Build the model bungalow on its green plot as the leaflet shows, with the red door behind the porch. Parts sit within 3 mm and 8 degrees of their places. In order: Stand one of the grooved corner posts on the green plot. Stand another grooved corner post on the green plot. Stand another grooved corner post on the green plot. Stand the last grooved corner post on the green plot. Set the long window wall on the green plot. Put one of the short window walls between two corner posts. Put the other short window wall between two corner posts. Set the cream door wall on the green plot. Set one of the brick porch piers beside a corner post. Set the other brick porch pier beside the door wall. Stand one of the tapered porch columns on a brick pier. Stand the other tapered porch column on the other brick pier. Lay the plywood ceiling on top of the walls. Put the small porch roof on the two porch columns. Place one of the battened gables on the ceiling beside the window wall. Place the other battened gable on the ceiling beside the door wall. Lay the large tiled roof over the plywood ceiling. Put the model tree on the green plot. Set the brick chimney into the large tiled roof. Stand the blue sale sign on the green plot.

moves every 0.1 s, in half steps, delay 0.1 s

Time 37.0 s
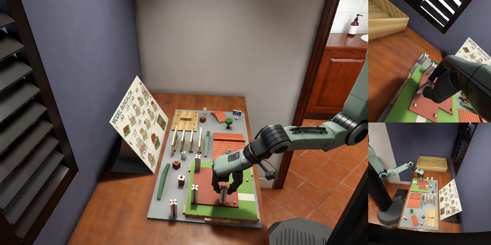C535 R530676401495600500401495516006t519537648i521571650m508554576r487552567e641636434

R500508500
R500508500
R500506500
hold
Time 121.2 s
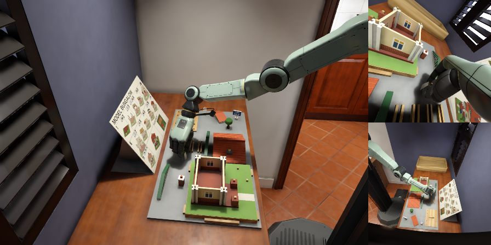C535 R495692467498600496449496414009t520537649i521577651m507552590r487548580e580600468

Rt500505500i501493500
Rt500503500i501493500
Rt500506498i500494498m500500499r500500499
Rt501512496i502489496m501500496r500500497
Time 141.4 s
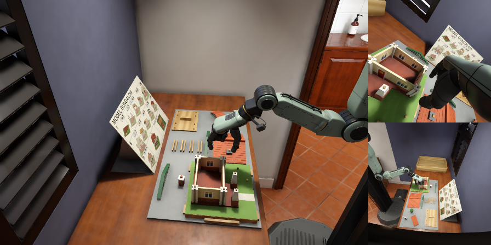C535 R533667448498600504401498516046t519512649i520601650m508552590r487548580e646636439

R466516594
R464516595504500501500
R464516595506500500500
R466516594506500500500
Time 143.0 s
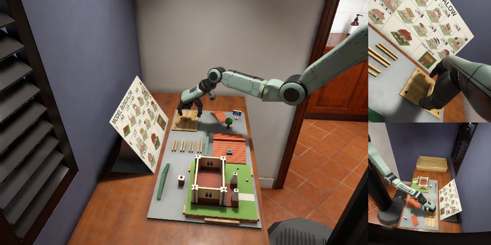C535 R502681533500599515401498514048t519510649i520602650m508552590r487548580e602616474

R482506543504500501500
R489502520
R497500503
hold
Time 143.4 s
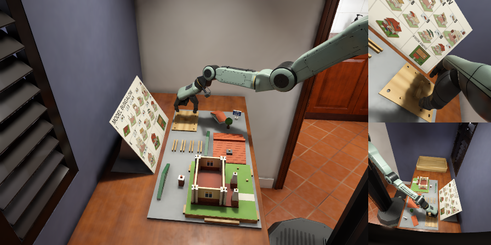C535 R498682543500599517401498514048t519510649i520602650m508552590r487548580e596608482

R499500498
hold
hold
hold
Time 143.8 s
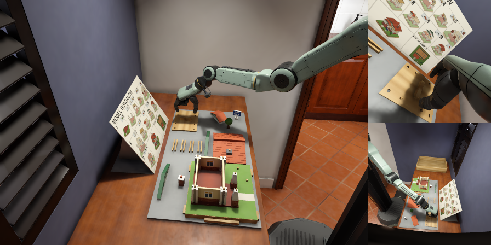C535 R499682543500598517401498514048t519510649i520602650m508552590r487548580e596608482

hold
R498520501
R497540503
R499548502
R500544500t500503500i500499500
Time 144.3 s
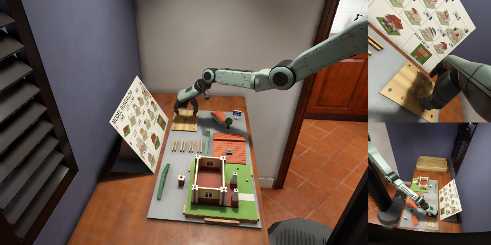C535 R498687543500598517401498514048t519510649i520602650m508552590r487548580e594606483

R500528500t500506500i500496500
R500510500
Rt500504500i500496500
Rt500504500i500496500
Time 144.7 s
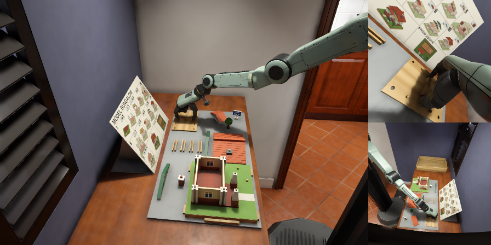C535 R498693543500598517401498514042t519515649i520599650m508552590r487548580e591601486

Ri500495500
Rt500504500i500495500
Rt500499500i500495500
Rt500500499i500499500
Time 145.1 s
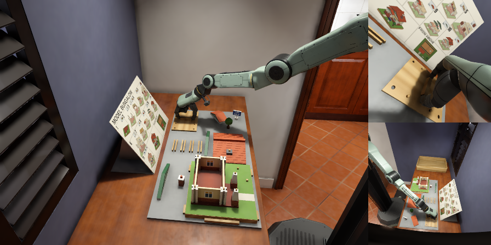C535 R498693543500598517401498514037t519517649i519594650m508552590r487548580e591601486

Rt501507499i501493499m500500498r500500498
Rt501515498i501487498m500500496r500500496
Rt501519498i502483497
Rm500500496r500500496
R499496498t501519497i502482497m500500496r500500497
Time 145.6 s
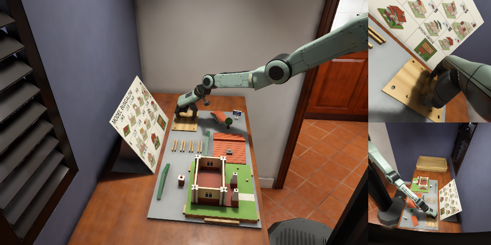C535 R498693543500598517401498514035t519519649i520592650m508552586r487548576e591601486

R499482498r500500497
R499464498m500500496r500500497
R503460482m500500496r500501497
R507464467
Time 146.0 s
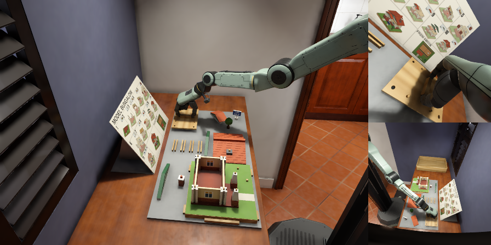C535 R498688542500598518401498514034t519519648i519592650m508552581r487548572e593605484

R509470453m500500497r500501497
R511472440
R514478429m500501498r499501498
R513476419
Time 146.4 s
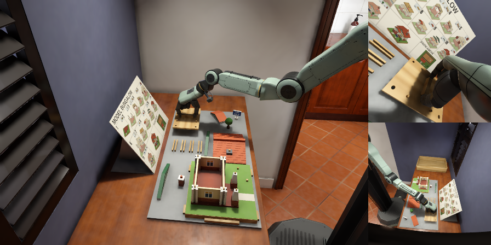C535 R500682531500598518401497514034t519519648i519592650m508552577r487550569e601615474

R515472410500498500500m500501498r499502499
R517470405
R517470403
R515470404
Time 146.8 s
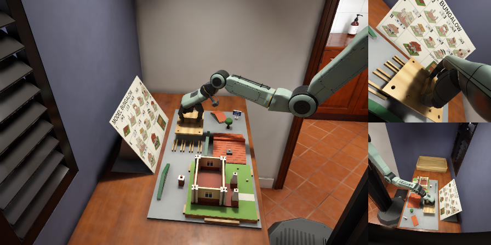C535 R504676511499598518401497513035t519519648i519592650m508554575r486552568e610624462

R515472404
R517472403
R517470403
R517470405
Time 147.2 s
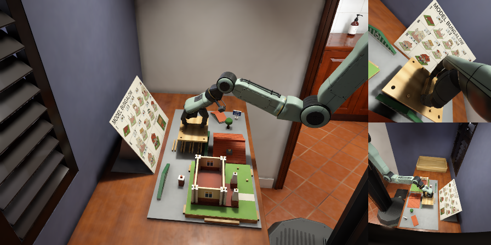C535 R508669490499598518401497513035t519519648i519592650m508554575r486552568e617629452

R515470404498498499500
R515474404
R516478401
R516482401
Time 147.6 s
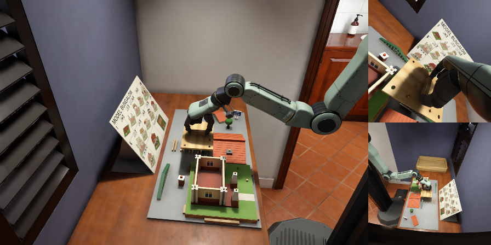C535 R511663469499598518401497512035t519519648i519592650m508554575r486552568e623632445

R518486401
R518492401
R515496399499498498500
R516500401
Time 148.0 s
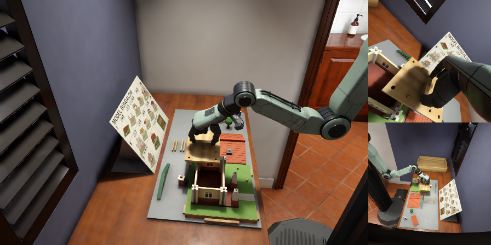C535 R515660447499598518401497512035t519519648i519592650m508554575r486552568e627633439

R517500403
R516502414
R513506427
R509516453
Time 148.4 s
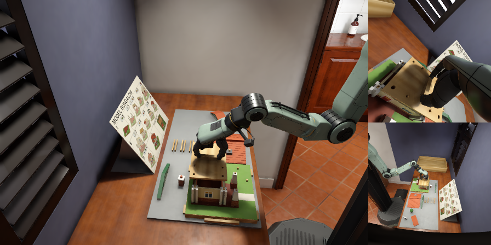C535 R519661426500598518401497512035t519519648i519592650m508554575r486552568e629634434

R502524480
R501518496
hold
hold
